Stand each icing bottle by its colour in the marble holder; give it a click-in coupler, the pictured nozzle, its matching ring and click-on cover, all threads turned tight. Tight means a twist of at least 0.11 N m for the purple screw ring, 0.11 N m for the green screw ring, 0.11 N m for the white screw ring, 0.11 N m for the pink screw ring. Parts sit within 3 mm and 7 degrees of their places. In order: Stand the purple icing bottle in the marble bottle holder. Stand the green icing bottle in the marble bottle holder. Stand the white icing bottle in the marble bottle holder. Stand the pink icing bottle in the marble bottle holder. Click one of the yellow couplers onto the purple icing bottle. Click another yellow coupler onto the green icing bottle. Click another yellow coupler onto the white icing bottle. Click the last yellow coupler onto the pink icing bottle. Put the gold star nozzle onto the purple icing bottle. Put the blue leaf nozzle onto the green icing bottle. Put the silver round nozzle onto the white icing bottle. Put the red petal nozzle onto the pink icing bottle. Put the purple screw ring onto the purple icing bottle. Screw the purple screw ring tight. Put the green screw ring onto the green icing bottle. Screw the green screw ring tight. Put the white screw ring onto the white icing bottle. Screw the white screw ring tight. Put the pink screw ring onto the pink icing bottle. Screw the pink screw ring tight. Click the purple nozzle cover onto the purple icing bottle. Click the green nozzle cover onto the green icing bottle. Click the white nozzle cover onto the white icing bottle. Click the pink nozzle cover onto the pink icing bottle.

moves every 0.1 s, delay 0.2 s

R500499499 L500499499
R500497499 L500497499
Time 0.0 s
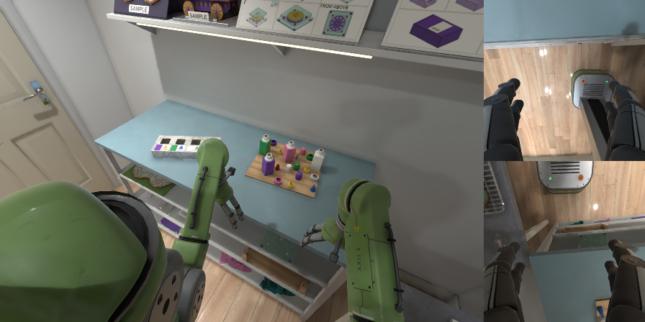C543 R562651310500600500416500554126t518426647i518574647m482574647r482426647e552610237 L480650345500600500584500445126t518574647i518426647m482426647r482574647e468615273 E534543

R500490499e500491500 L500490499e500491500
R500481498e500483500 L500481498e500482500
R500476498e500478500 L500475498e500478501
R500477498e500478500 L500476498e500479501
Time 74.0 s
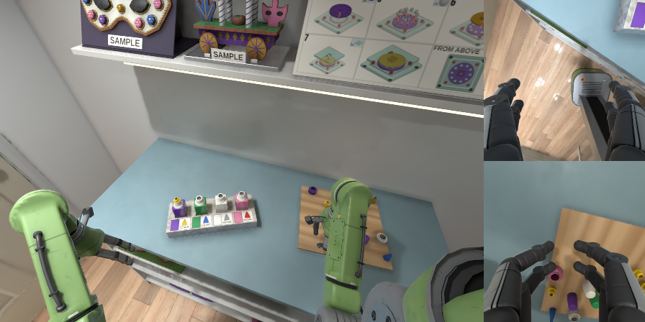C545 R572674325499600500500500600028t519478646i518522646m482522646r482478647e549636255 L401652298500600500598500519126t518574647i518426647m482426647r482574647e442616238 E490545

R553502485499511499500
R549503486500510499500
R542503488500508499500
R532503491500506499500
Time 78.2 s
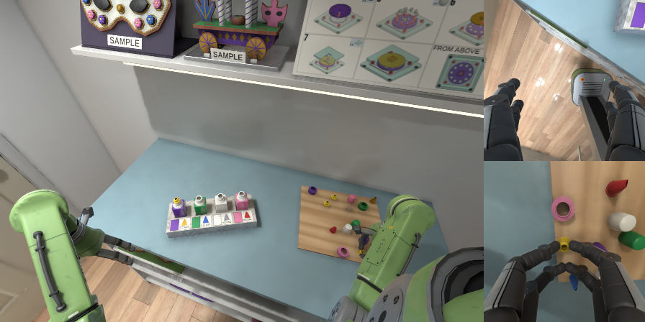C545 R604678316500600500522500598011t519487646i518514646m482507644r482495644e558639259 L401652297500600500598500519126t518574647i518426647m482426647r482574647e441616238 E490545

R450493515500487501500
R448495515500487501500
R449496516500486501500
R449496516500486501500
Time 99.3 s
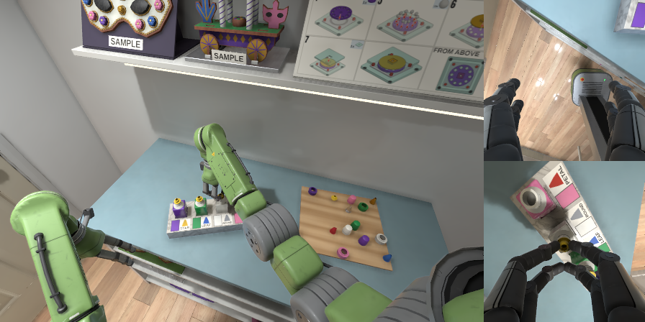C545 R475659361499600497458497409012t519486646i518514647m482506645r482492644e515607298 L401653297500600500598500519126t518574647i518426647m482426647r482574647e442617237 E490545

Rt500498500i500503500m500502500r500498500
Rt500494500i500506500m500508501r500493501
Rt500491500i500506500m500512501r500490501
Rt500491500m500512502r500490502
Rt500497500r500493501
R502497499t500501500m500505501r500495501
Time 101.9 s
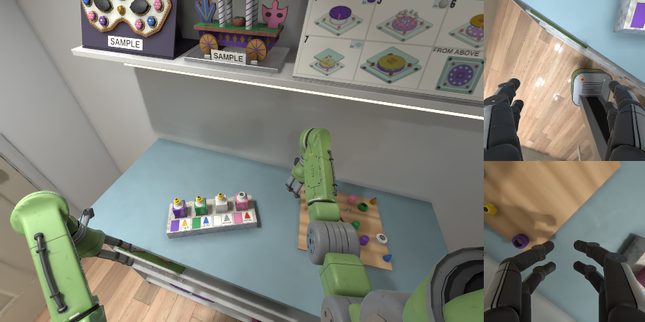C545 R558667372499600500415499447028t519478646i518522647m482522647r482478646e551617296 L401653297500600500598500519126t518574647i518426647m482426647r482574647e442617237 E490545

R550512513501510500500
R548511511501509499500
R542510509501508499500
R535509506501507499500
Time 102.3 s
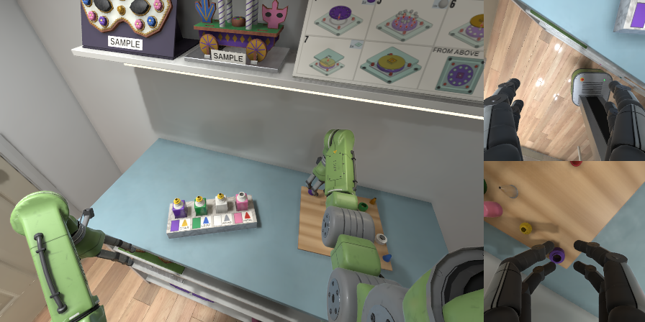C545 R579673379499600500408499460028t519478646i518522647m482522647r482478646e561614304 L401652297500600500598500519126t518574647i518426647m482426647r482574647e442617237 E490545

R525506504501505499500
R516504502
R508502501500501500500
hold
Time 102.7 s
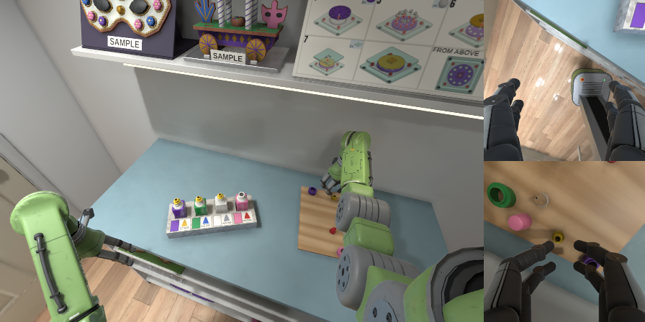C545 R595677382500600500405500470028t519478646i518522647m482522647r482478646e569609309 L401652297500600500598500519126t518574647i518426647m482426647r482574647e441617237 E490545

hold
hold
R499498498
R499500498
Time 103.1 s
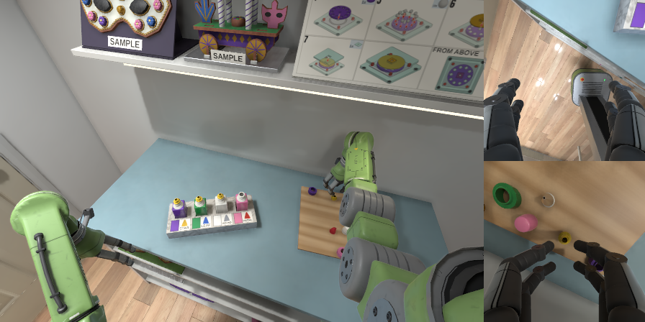C545 R597678383499600500404499471028t519478646i518522647m482522647r482478646e571607311 L401652297500600500598500519126t518574647i518426647m482426647r482574647e442617237 E490545

R498507498501500499500
R497515498
R498517498
R499514499
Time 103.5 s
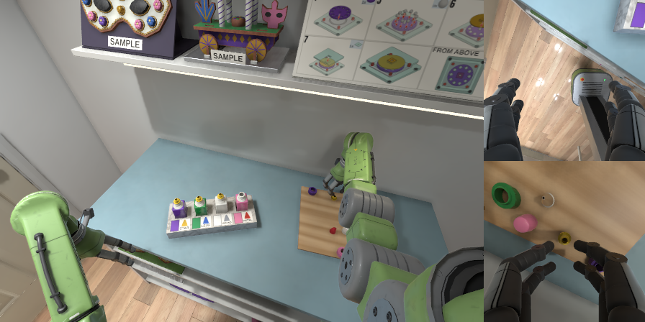C545 R597680383500600500404500471028t519478646i518522647m482522647r482478646e571608310 L401652297500600500598500519126t518574647i518426647m482426647r482574647e442617237 E490545

hold
R499502499
hold
hold
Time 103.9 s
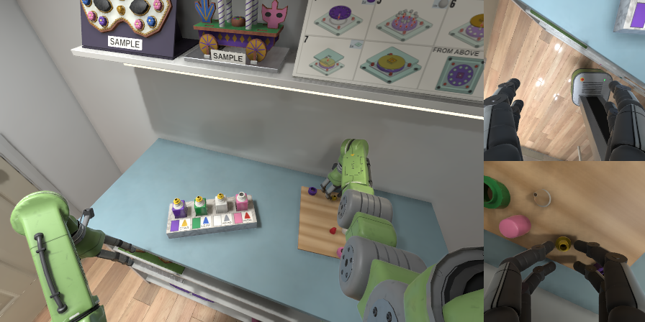C545 R597686382500600500404500471028t519478646i518522647m482522647r482478646e570609310 L401652297500600500598500519126t518574647i518426647m482426647r482574647e442617237 E490545

R500498498
hold
Rt500505500i500495500m500495500r500505500
hold
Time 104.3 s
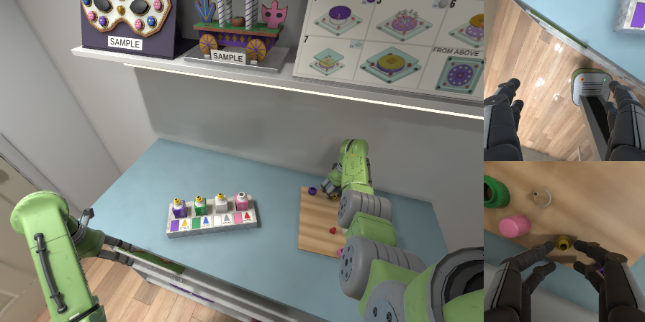C545 R597686383500600501404500471028t519478646i518522647m482522647r482478646e570609311 L401652297500600500598500519126t518574647i518426647m482426647r482574647e442617237 E490545

Rt500505500i500495500m500495500
Rt500505500i500494500m500494500r500505500
Rt500505500i500494500m500495500r500505500
Rt500505500i500494500m500494500r500505500
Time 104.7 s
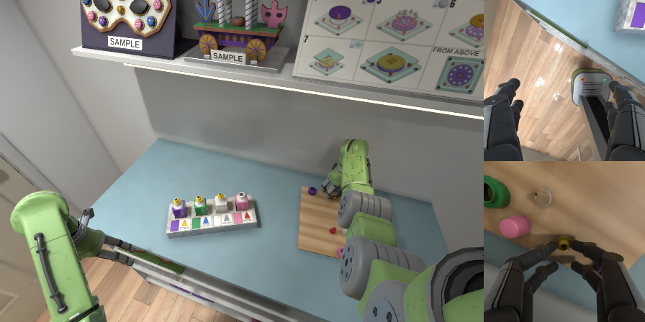C545 R597686383500600501404500471018t519483646i518517647m482517647r482483646e570609310 L401652297500600500598500519126t518574647i518426647m482426647r482574647e442617237 E490545

Rt500499500r500505500
Rt500503499i500495498m500496499r500503499
Rt500507497i500490496m500493496r500507497
Rt500511495i500487494m500489494r500510495
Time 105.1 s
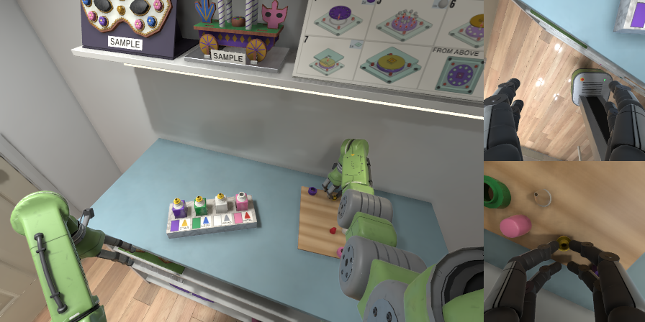C545 R597686383500600501404500471013t519485647i518514648m482511647r482488647e571609311 L401653297500600500598500519126t518574647i518426647m482426647r482574647e442617237 E490545

R499494499
R498484498t500511496i500486494m500493497r500507497
R491476497500498500500t500510497
R480473495499496500500
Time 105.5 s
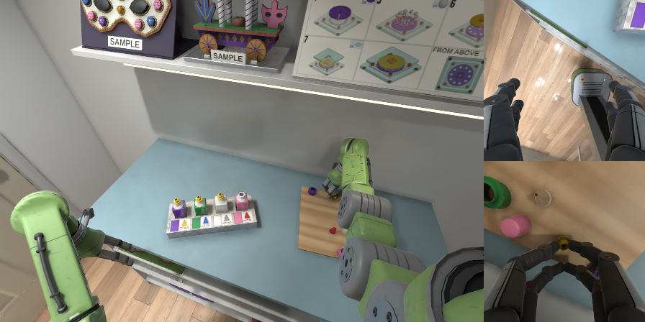C545 R597684383500600501404500471010t519487646i518513647m482506643r482493644e570609310 L401652297500600500598500519126t518574647i518426647m482426647r482574647e441617237 E490545

R467475494499494500500
R456479492500492500500
R449483490500490500500
R447485490499489500500
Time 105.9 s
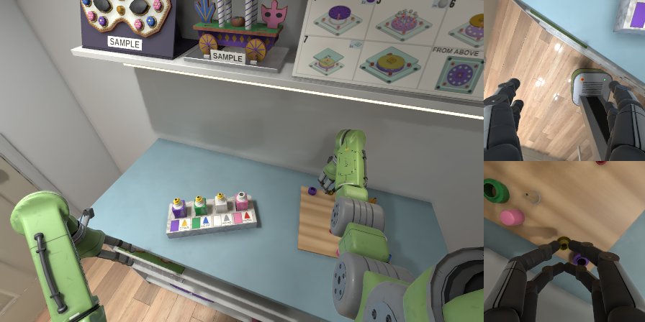C545 R589675381500600500406500466010t519487647i518513647m482505644r482493644e566611307 L401652297500600500598500519126t518574647i518426647m482426647r482574647e441617237 E490545

R448485491499489501500
R448485491499489501500
R448485490499488500500
R448484490499488500500
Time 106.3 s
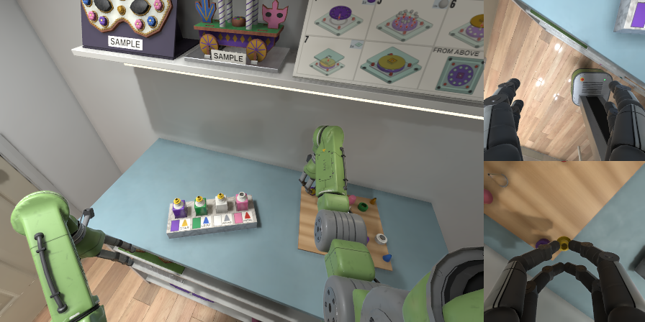C545 R565667377500600500413500450010t519487647i518513647m482505644r482493644e555615301 L401653297500600500598500519126t518574647i518426647m482426647r482574647e442617237 E490545

R449484491500488501500
R449484491500488501500
R448485491499488500500
R449485491499489500500
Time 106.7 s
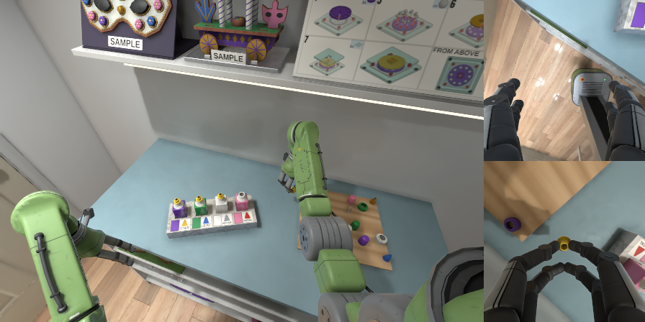C545 R543661373500600501424501435010t519487647i518513647m482505644r482493644e546615297 L401653297500600500598500519126t518574647i518426647m482426647r482574647e442617237 E490545

R449485491500489501500
R449485490500489501500
R450485490500489500500
R451484491500490500500
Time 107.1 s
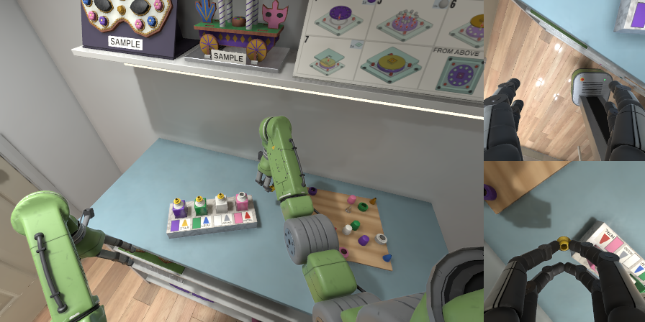C545 R520655369500600500436500423010t519487647i518513647m482505644r482493644e537612296 L401653297500600500598500519126t518574647i518426647m482426647r482574647e442617237 E490545

R457491492500491501500
R464499493500493501500
R474507494500495501500
R485510497500497501500
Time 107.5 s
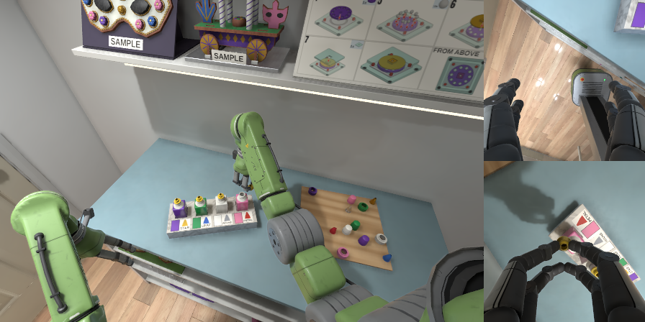C545 R500650365500600500447500415010t519487647i518513647m482505644r482493644e528608296 L401653297500600500598500519126t518574647i518426647m482426647r482574647e442617237 E490545

R493510498
R498505498500499500500
hold
hold
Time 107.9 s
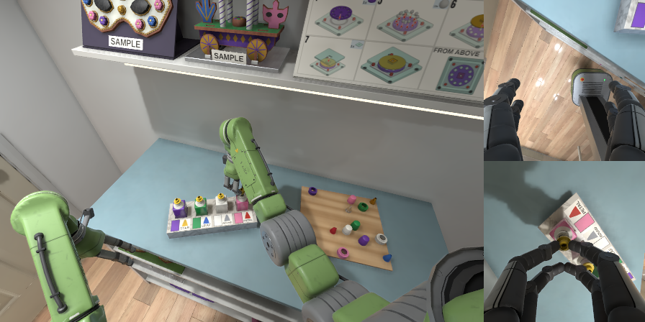C545 R494654364500600500451500413010t519487647i518513647m482505644r482493644e524610296 L401653297500600500598500519126t518574647i518426647m482426647r482574647e442617237 E490545

R503501500499500502500
R504504500499500504500
R503506500
R502507499
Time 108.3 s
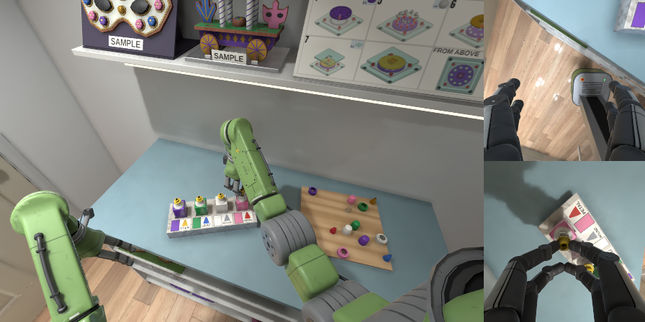C545 R494655364499600499451498413010t519487647i518513647m482505644r482493644e525611296 L401653297500600500598500519126t518574647i518426647m482426647r482574647e442617237 E490545

R501507499
R500508499
R500508499
R501509498
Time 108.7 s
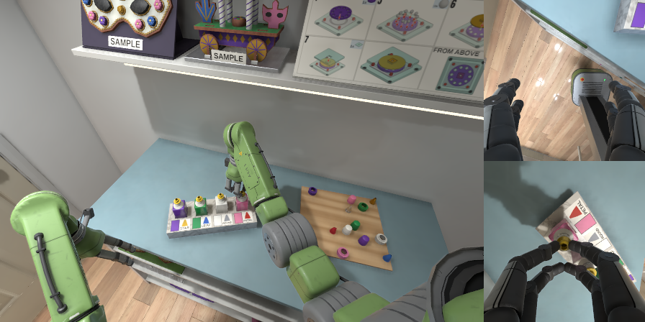C545 R495658364497600499451497413010t518487647i518513647m482505644r482493644e525613296 L401653297500600500598500519126t518574647i518426647m482426647r482574647e442617237 E490545

R502513497
R502516497
R502519497
R502520497
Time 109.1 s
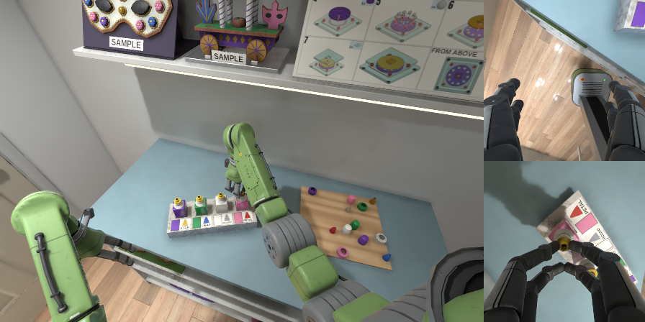C545 R494659366497600500451499413010t518487646i518514646m482505644r482493644e525614297 L401653298500600500598500519126t518574647i518426647m482426647r482574647e442618239 E490545

hold
hold
R502514497
R501508498
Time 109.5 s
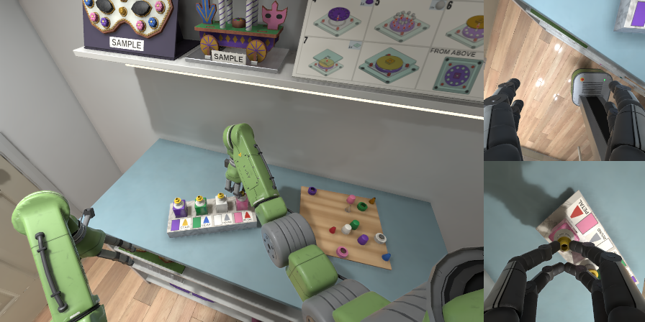C545 R494659366498600500451499413011t518488646i518514646m482505644r482493644e525614298 L401653298500600500598500519126t518574647i518426647m482426647r482574647e442618239 E490545

R501502498
R501497498
R501494498
R501492498
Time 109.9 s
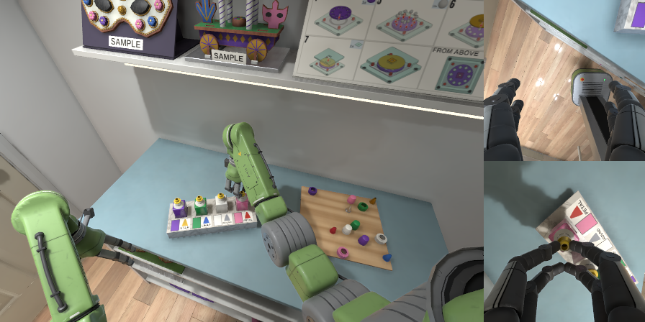C545 R495659365498600499451498413010t519488646i518514647m482505644r482493644e525613296 L401653298500600500598500519126t518574647i518426647m482426647r482574647e442617238 E490545

R501493498
hold
hold
hold
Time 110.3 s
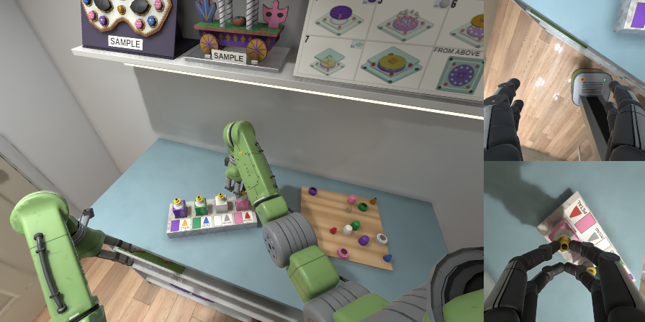C545 R495657364497600499451498413010t519488647i518514647m482505644r482493644e525613296 L401652297500600500598500519126t518574647i518426647m482426647r482574647e442617237 E490545

R501503500
R501506499
R501504499
hold
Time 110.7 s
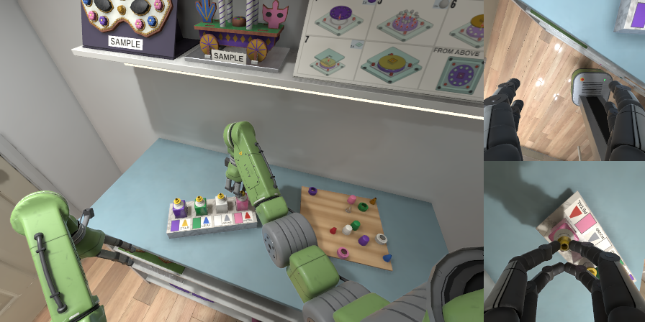C545 R495658364497600499451497413010t519488647i518514647m482505644r482493644e525613296 L401653297500600500598500519126t518574647i518426647m482426647r482574647e442617237 E490545

R501500498
hold
hold
hold
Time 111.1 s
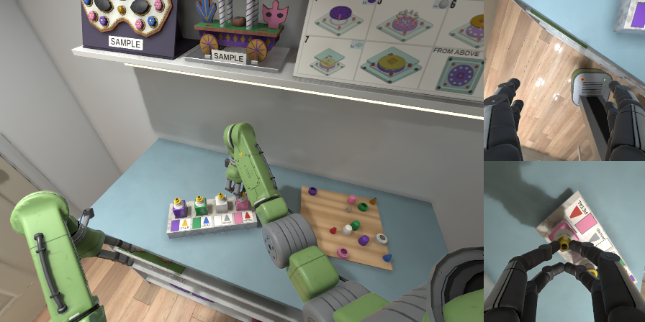C545 R495659365497600499451498413010t519488647i518514647m482505644r482493644e526613296 L401653297500600500598500519126t518574647i518426647m482426647r482574647e442617237 E490545

R500501499
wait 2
Rt500507497i500488495m500495498r500505498
Rt500502499i500496498m500498499r500502499
Rt500499500i500501500m500501500r500499500
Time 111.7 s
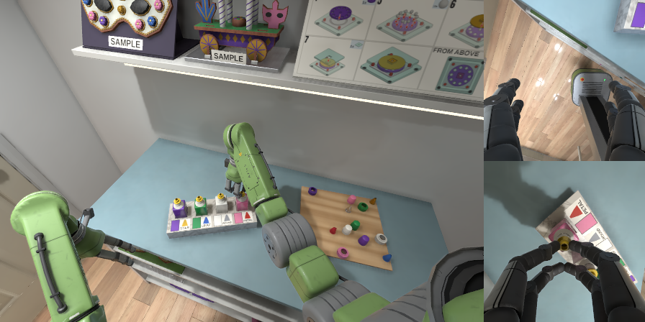C545 R494659365497600499451498413010t519487647i518514647m482505644r482493644e525613296 L401653297500600500598500519126t518574647i518426647m482426647r482574647e442617237 E490545

Rt500499500i500502500r500499500
Rt500498500i500502500m500502500r500498500
Rt500498500i500503500m500503500r500498500
Rt500494500i500506500m500507501r500493501
Rt500492500m500510502r500490502
R501500499t500492500m500510502r500491502
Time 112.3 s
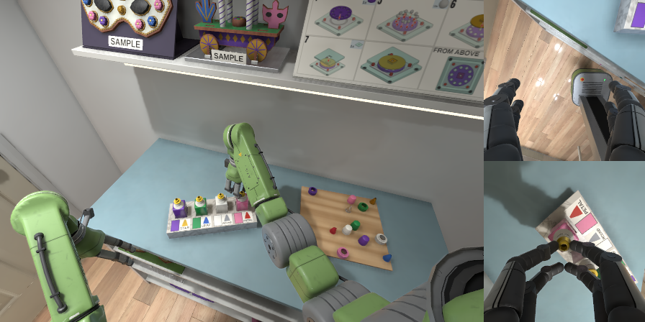C545 R494659365497600499451498413015t519485646i518516647m482508644r482491644e525613296 L401653297500600500598500519126t518574647i518426647m482426647r482574647e442617237 E490545

Rt500497500m500508502r500493501
Rt500501500
hold
hold
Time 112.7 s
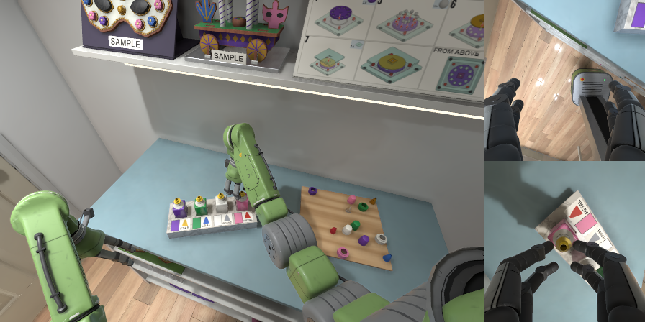C545 R494659364497600499451497413028t519477646i518521647m482518646r482482646e525614296 L401653297500600500598500519126t518574647i518426647m482426647r482574647e442617237 E490545

Rm500501500
hold
R501498499
hold
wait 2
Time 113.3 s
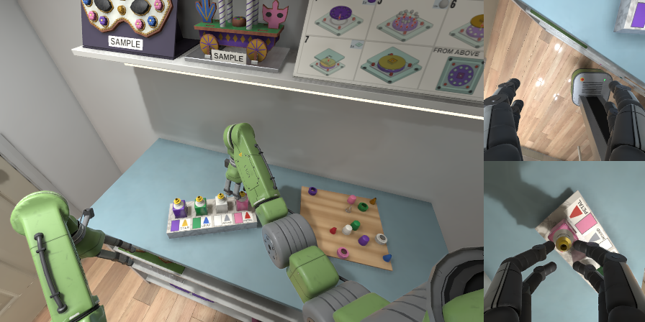C545 R495659365497600499451498413026t519479646i518521647m482521647r482480646e525614296 L401653297500600500598500519126t518574647i518426647m482426647r482574647e442617237 E490545

R504490498
R509481497500501499500
R523480495
R537485493501501498500
R548493493501501498500
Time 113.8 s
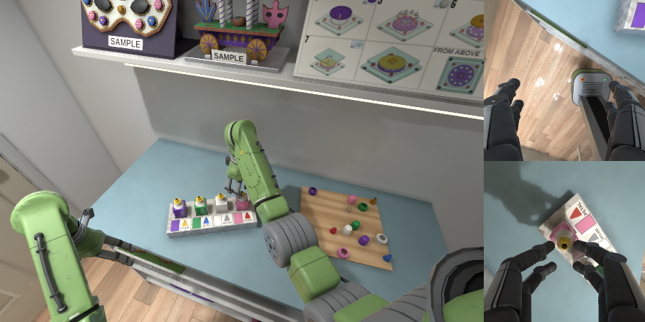C545 R496655364498600499451498413026t519479646i518521647m482521647r482480646e526612295 L401653297500600500598500519126t518574647i518426647m482426647r482574647e442617237 E490545

R555501494500502499500
R557506497
R556507500500502499500
R556507503500502499500
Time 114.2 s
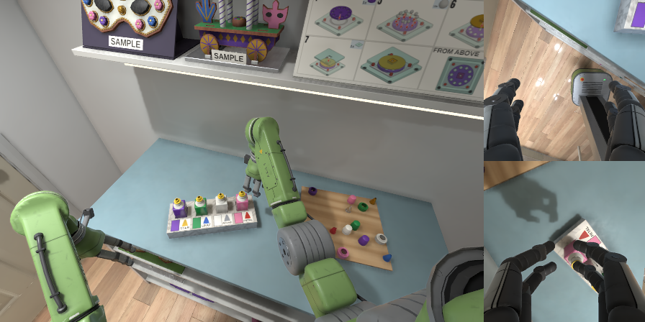C545 R515652362499600500449500414026t519479646i518521647m482521647r482479646e535612291 L401653297500600500598500519126t518574647i518426647m482426647r482574647e442617237 E490545

R556506504500502499500
R555507506500502499500
R555506507500502499500
R555506509500502500500
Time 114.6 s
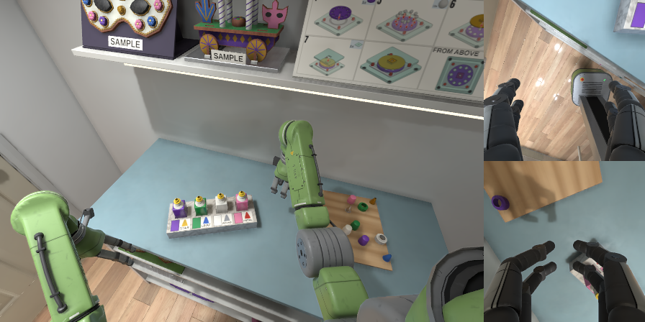C545 R539655364499600500447500415026t519479646i518521647m482521647r482479646e544613290 L401653297500600500598500519126t518574647i518426647m482426647r482574647e442617237 E490545

R555506510500502500500
R554507511500502499500
R554506511501502499500
R554506511501502499500
